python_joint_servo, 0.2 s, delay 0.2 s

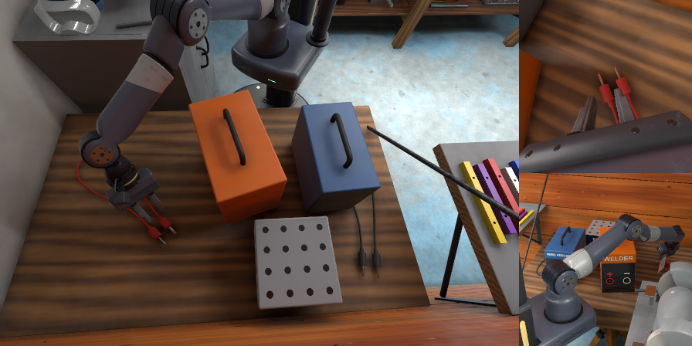R joints 6 78 30 31 64 -90, 767 36 81, 22 45 -87, 94 -32 8, 31. Torso joints 401. Base. Camera 773 354 732, -36 -18 -91, -50 87 3
arm.servo_j([0.098, 1.359, 0.529, 0.549, 1.115, -1.572])
arm.gripper.move(0.031)
torso.move(0.401)
base.move(0.000, 0.000, 0.000)

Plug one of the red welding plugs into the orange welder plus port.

arm.servo_j([0.086, 1.435, 0.486, 0.557, 1.082, -1.580])
